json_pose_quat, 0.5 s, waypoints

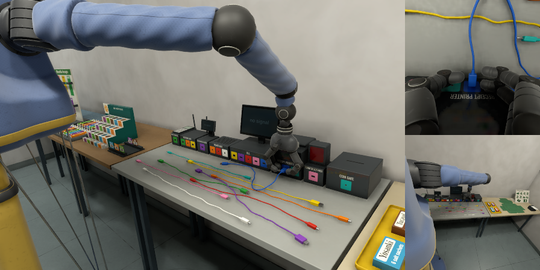R 666 -752 35, 4 6 -100, 16 98 7, 32, tips 0 -28 159, 15 26 160, -15 27 160. Base. Camera -368 -1119 570, 77 56 -31, 57 -82 -9
{"arm": {"position": [0.666, -0.752, 0.035], "rotation": [0.016, 0.081, 0.996, 0.033], "gripper": 0.032, "thumb": [0.000, -0.028, 0.159], "index": [0.015, 0.026, 0.160], "middle": [-0.015, 0.027, 0.160]}, "base": [0.000, 0.000, 0.000]}

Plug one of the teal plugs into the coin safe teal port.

{"arm": {"position": [0.641, -0.735, 0.063], "rotation": [0.030, 0.217, 0.976, 0.023], "gripper": 0.031, "middle": [-0.015, 0.026, 0.160]}}
